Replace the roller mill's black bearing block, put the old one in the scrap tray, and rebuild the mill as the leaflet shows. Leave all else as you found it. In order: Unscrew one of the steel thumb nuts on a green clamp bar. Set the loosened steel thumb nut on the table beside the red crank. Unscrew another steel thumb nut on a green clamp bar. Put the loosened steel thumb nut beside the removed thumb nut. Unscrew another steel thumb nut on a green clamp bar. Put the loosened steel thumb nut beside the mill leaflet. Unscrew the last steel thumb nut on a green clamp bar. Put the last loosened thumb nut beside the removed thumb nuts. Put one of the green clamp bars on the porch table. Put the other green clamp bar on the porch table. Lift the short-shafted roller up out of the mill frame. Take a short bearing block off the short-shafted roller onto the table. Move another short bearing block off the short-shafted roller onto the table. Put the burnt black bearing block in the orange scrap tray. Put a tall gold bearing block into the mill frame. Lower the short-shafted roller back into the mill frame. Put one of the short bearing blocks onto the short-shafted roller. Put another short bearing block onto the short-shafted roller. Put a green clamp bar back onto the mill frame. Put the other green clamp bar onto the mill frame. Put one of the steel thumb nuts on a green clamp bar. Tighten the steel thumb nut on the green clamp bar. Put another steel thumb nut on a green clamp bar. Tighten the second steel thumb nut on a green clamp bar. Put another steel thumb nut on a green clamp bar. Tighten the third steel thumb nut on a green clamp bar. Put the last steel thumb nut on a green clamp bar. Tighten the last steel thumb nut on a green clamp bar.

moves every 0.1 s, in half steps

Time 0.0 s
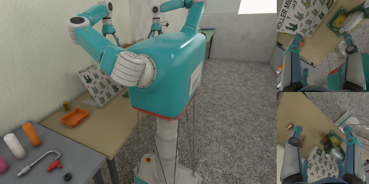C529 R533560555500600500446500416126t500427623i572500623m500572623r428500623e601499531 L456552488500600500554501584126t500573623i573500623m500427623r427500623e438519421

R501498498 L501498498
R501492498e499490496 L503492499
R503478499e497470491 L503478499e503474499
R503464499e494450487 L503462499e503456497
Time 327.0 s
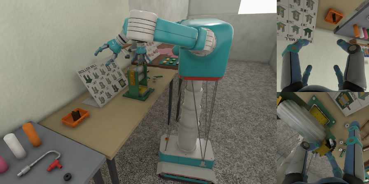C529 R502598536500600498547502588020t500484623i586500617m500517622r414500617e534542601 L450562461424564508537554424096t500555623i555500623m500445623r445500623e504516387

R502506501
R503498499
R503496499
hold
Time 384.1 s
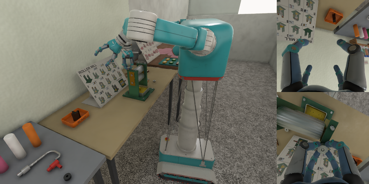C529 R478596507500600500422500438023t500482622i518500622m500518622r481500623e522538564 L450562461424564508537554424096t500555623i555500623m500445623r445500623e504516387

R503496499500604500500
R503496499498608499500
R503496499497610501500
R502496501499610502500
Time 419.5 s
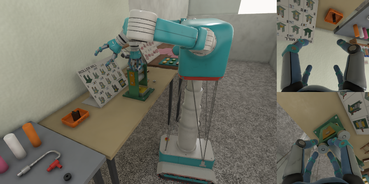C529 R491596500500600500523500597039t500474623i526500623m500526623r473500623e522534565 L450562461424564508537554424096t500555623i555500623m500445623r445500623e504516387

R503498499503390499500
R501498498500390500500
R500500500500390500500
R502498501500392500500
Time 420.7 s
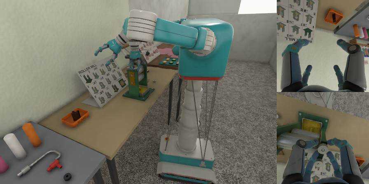C529 R491596500500600500419500441035t500476623i524500623m500524623r475500623e522536565 L450562461424564508537554424096t500555623i555500623m500445623r445500623e504516387

R503498499502432501500t500504500i496500500m500495500r504500500
R502498501500472500500i497500501r504500501
R502498501t500504500i496500500m500496500r504500500
Rt500504500i496500500m500496500r505500500
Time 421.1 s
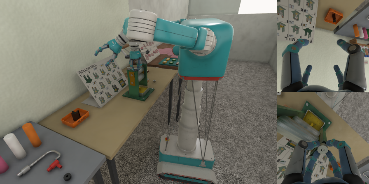C529 R491596500499600500441499419028t500479623i521500623m500520623r479500623e522536565 L450562461424564508537554424096t500555623i555500623m500445623r445500623e504516387

Rt500501500i497500499m500497499r504500499
Rt500505497i491500496m500491495r510500495
R503498499500508500500t500508496i487500494m500486493r514500493
R503498499500546500500t500508496
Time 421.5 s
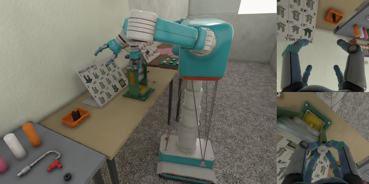C529 R491596500500600500436500423022t500482622i517500622m500518622r482500623e522536565 L450562461424564508537554424096t500555623i555500623m500445623r445500623e504516387

R503498499500586500500t500507497i490500495m500488495r512500494
R503496499500606500500
R504496499498608499500
R504498499497608501500
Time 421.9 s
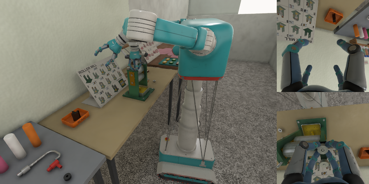C529 R491596500500600500402500479022t500482622i517500622m500518622r482500622e522536564 L450562461424564508537554424096t500555623i555500623m500445623r445500623e504516387

R504498499499610502500i489500495m500487494r513500494
R504496499500610500500t500508496i487500494m500485493r515500493
R504496499498612499500t500509495i485500492m500483491r516500491
R504498499497610501500t500510495i484500492r517500491
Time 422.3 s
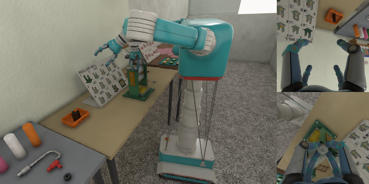C529 R491596500500600500417500556022t500483622i517500622m500518622r482500622e522535565 L450562461424564508537554424096t500555623i555500623m500445623r445500623e504516387

R504496499499610502500m500483491
R504496499500610500500
R504496499500610500500
R504496499498608499500
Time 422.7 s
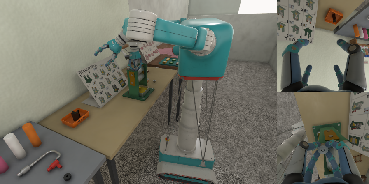C529 R491596500500600500495500600021t500483622i517500622m500517622r483500622e522534564 L450562461424564508537554424096t500555623i555500623m500445623r445500623e504516387

R504496499497608501500
R504496499499610502500
R504496499500610500500
R504496499500610500500
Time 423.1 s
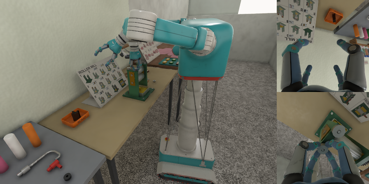C529 R491596500500600500561500579021t500483622i517500622m500517622r483500622e522533564 L450562461424564508537554424096t500555623i555500623m500445623r445500623e504516387

R504496499499610502500
R504498499499608502500
R504498499498610499500
R504496499498610499500
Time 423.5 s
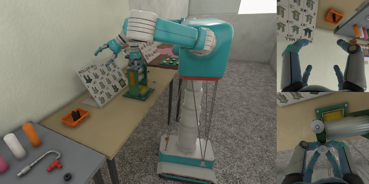C529 R491596500500600500600500500021t500482622i517500622m500517622r483500622e522532564 L450562461424564508537554424096t500555623i555500623m500445623r445500623e504516387

R504496499500610500500
R504498499499610502500
R504498499499610502500
R504498499500610500500
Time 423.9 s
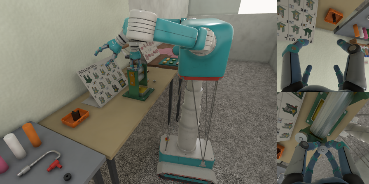C529 R491596500499600500569500427021t500482622i517500622m500517622r482500622e522530564 L450562461424564508537554424096t500555623i555500623m500445623r445500623e504516387

R503498499500610500500
R504498499500610500500
R504498499497602501500t500508496i488500494m500488494r513500494
R504498499498566499500t500503499i496500498m500496498r505500498
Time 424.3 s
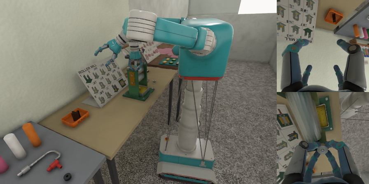C529 R491596500500600500507500400021t500482622i517500622m500517622r482500622e522529563 L450562461424564508537554424096t500555623i555500623m500445623r445500623e504516387

R504498499500526500500t500499500i501500500m500501500r499500500
Rt500498500i502500500m500502500r498500500
R503498499500490500500t500497500i503500500m500503500r498500500
R502498501500452500500t500496500i505500500m500504500r497500500
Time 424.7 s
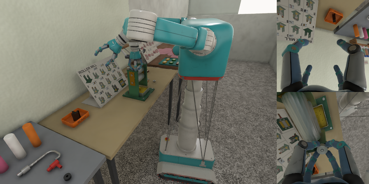C529 R491596500500600500498500400026t500480622i519500622m500520622r479500623e522528563 L450562461424564508537554424096t500555623i555500623m500445623r445500623e504516387

R502498501502414501500t500494501i506500501m500506501r495500500
R502498501502396501500i506500501r495500500
R503498499501392498500m500504501
R500498500501390498500
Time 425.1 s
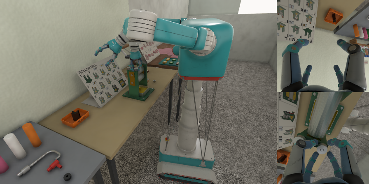C529 R491596500500600500571500429038t500474623i525500623m500525623r474500623e522530564 L450562461424564508537554424096t500555623i555500623m500445623r445500623e504516387

R500498500500390500500t500499500
R502498501502390501500i501500500
R503498499502392501500
R503498499500390500500
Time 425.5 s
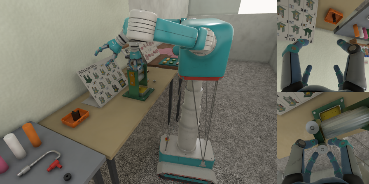C529 R491596500500600500600500492039t500474623i526500623m500526623r473500623e522531564 L450562461424564508537554424096t500555623i555500623m500445623r445500623e504516387

R502498501500390500500
R502498501500390500500
R501498498502390501500
R501498498502390501500
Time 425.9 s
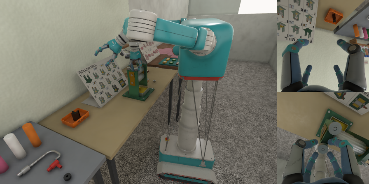C529 R491596500499600500567500574039t500473623i526500623m500526623r473500623e522533564 L450562461424564508537554424096t500555623i555500623m500445623r445500623e504516387

R502498501501390498500
R502498501501392498500
R502498501500392500500
R503498499500390500500
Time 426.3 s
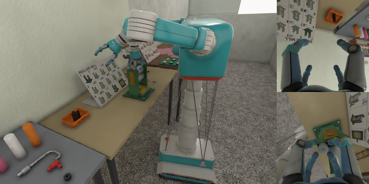C529 R491596500500600500492500600039t500473623i526500623m500526623r473500623e522534564 L450562461424564508537554424096t500555623i555500623m500445623r445500623e504516387

R502498501502390501500
R502500501502392501500
R503498499500392500500
R503498499500390500500
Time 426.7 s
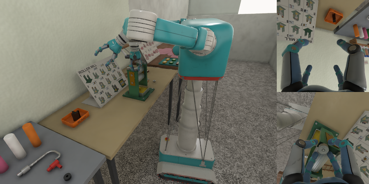C529 R491596500500600500423500563039t500473623i526500623m500526623r473500623e522535565 L450562461424564508537554424096t500555623i555500623m500445623r445500623e504516387

R500498500502390501500
R500498500503392499500
R503498499503390499500
R503498499500390500500
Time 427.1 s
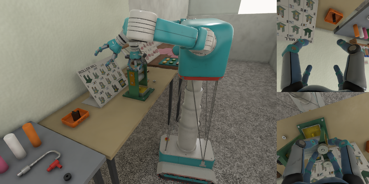C529 R491596500500600500401500487039t500473623i526500623m500526623r473500623e522535564 L450562461424564508537554424096t500555623i555500623m500445623r445500623e504516387

R502498501500390500500t500503500i497500500m500497500r504500500
R502498501502390501500t500503499i496500499m500495498r505500499
R502500501502398501500t500503500i498500500m500497500r502500500
R503500499501434498500t500504500i496500500m500496500r504500500
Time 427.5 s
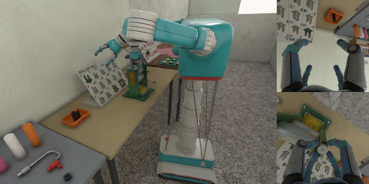C529 R491596500499600500436500423033t500477623i524500622m500523623r477500623e522536565 L450562461424564508537554424096t500555623i555500623m500445623r445500623e504516387

R502498501501472498500i497500501m500497501
Rt500504500i496500500m500496500r504500500
Rt500504500i496500500m500495500r504500500
Rt500501500i499500500m500499500r501500500
Rt500503499i494500498m500493497r506500498
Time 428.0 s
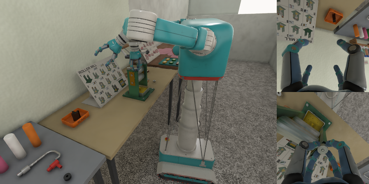C529 R491596500500600500441500419026t500481623i519500623m500520624r479500623e522536565 L450562461424564508537554424096t500555623i555500623m500445623r445500623e504516387

R503498499499506502500t500507496i489500494m500487493r512500494
R503498499499540502500t500512493i482500490m500480489r519500490
R502498501500576500500t500513493i481500490m500478488r521500488
R502496501500592500500
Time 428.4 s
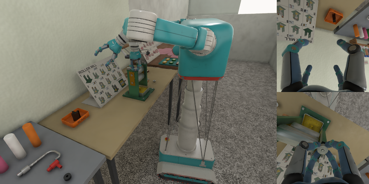C529 R491596500500600500421500439022t500483621i517500621m500518622r482500622e522536565 L450562461424564508537554424096t500555623i555500623m500445623r445500623e504516387

R502496501499594502500
R503496499497594501500t500514492i479500488m500476486r522500487
R502496501497596501500t500516491i476500486m500474484r525500485
R502496501498596499500t500514492i478500487m500476485r523500487
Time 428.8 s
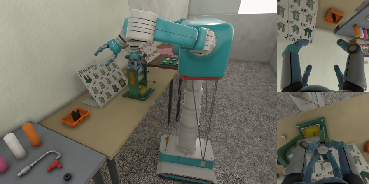C529 R491596500500600500400500495021t500483621i517500621m500518622r482500622e522536565 L450562461424564508537554424096t500555623i555500623m500445623r445500623e504516387

R504496501500596500500t500512494i482500490m500480489r519500490
R504496499500596500500t500514493i479500488m500477487r521500488
R504496499500596500500t500513493i481500489m500478488r520500489
R504496499499594502500t500515492i478500487m500476485r523500487
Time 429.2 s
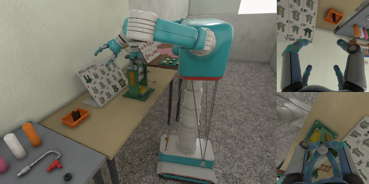C529 R491596500500600500422500562021t500483622i517500621m500518622r482500622e522535564 L450562461424564508537554424096t500555623i555500623m500445623r445500623e504516387

R504496499499592502500t500517490i475500484m500473482r525500484
R504496499498580499500t500518489i474500483m500472481r527500483
R504496499498564499500
R504496499500558500500m500472482
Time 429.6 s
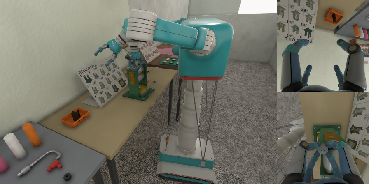C529 R490596500500600500478500598021t500483621i517500621m500517622r483500621e522534564 L450562461424564508537554424096t500555623i555500623m500445623r445500623e504516387

R504496499500556500500
R504496499499556502500
R504496499499556502500
R504496499500556500500
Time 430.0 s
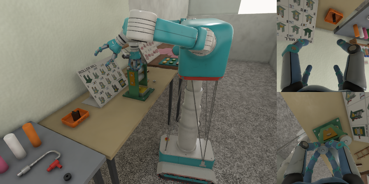C529 R490596500500600500514500599021t500483621i517500621m500517622r483500621e522534564 L450562461424564508537554424096t500555623i555500623m500445623r445500623e504516387

R504496499500556500500
R504496499500558500500
R504496499500556500500
R504496499499556502500
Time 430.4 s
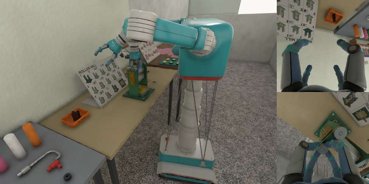C529 R491596500500600500554500584020t500483621i517500621m500517622r483500621e522533564 L450562461424564508537554424096t500555623i555500623m500445623r445500623e504516387

R504496499499554502500
R504496499500542500500r525500484
R503496499500528500500
R503496499500522500500
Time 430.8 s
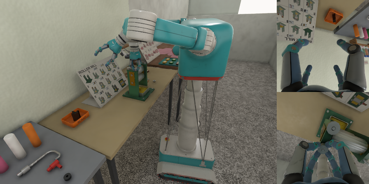C529 R491596500500600500580500561020t500483621i517500621m500516622r484500621e522533564 L450562461424564508537554424096t500555623i555500623m500445623r445500623e504516387

R503498499500498500500
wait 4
Rt500514492i478500487m501478487r520500488
Rt500506497i491500496m500491496r508500496
Rt500499500i501500500m500501500r499500500
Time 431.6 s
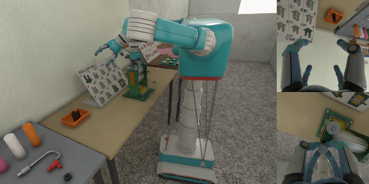C529 R491596500500600500579500562021t500482622i518500622m500517622r483500621e522533564 L450562461424564508537554424096t500555623i555500623m500445623r445500623e504516387

Rt500498500i502500500m500502500r498500500
Rt500497500i502500500m500503500r497500500
R502498501t500496500i503500500m500503500r496500500
Rt500495501i505500501m500506501r494500501
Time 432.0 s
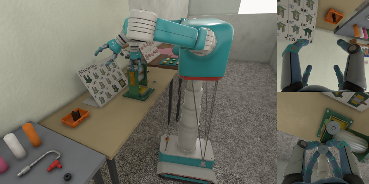C529 R491596500500600500579500561029t500478622i521500622m500521622r479500622e522533564 L450562461424564508537554424096t500555623i555500623m500445623r445500623e504516387

Rt500495501i506500501m500506501r494500501
hold
Rt500498501r497500501
Rm500502500
Rt500499500
hold
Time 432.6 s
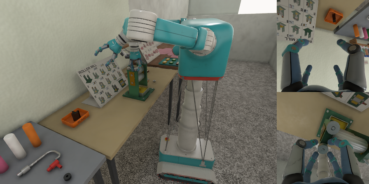C529 R491596500500600500579500561039t500474623i526500623m500527623r474500623e522533564 L450562461424564508537554424096t500555623i555500623m500445623r445500623e504516387

hold
hold
R503480499
R503464503500498500500
R508456515500486500500
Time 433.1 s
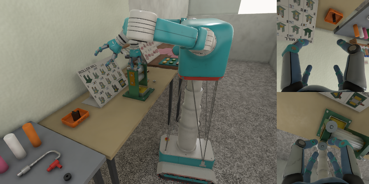C529 R491591501500600500578500563040t500473623i526500623m500527623r474500623e522531564 L450562461424564508537554424096t500555623i555500623m500445623r445500623e504516387

R514460534500474500500
R521474559500468500500
R525492578500464500500t500499500i501500500r499500500
R527502584500464500500
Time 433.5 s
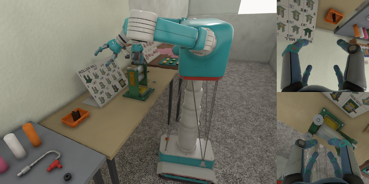C529 R495587512499600500563500578040t500473623i526500623m500527623r474500623e524528577 L450562461424564508537554424096t500555623i555500623m500445623r445500623e504516387

R529502585500464500500
R530500583503464499500
R529502585503464499500
R529502585501464498500
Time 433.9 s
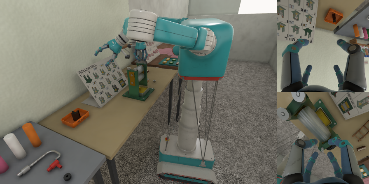C529 R502588532500600500537500593041t500472623i527500623m500527623r473500623e531528595 L450562461424564508537554424096t500555623i555500623m500445623r445500623e504516387

R527502584500464500500
R529502585500464500500
R528502583500464500500
R527508578501464498500
